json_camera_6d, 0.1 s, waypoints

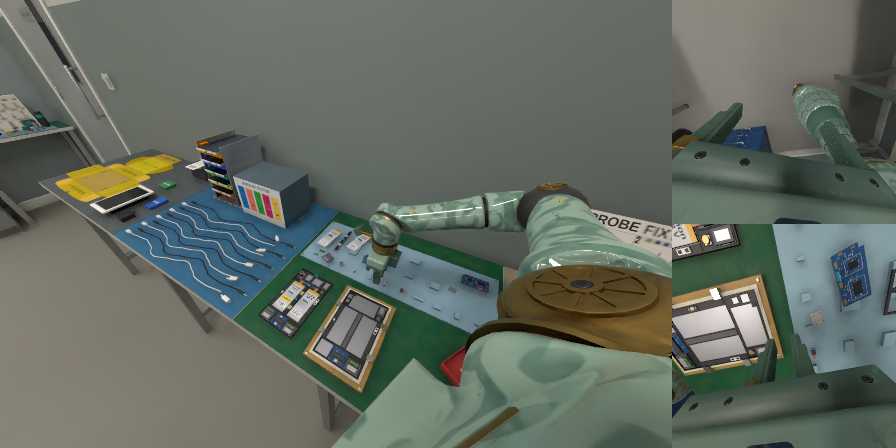R 127 157 671, 0 78 62, 50 -54 68, 21. L -480 362 134, 0 78 62, 79 -39 48, 110. Base. Camera 1529, 0 -78 -62
{"right": {"position": [0.127, 0.157, 0.671], "rotation": [-0.867, -0.309, 0.391, 0.499, -0.537, 0.680], "gripper": 0.021}, "left": {"position": [-0.480, 0.362, 0.134], "rotation": [-0.619, -0.486, 0.617, 0.786, -0.386, 0.483], "gripper": 0.110}, "base": [0.000, 0.000, 0.000]}

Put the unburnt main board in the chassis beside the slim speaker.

{"right": {"position": [0.126, 0.157, 0.672], "rotation": [-0.867, -0.306, 0.395, 0.499, -0.542, 0.676], "gripper": 0.021}, "left": {"position": [-0.481, 0.361, 0.136], "rotation": [-0.619, -0.486, 0.616, 0.785, -0.384, 0.485], "gripper": 0.110}, "base": [0.038, 0.005, 0.022]}
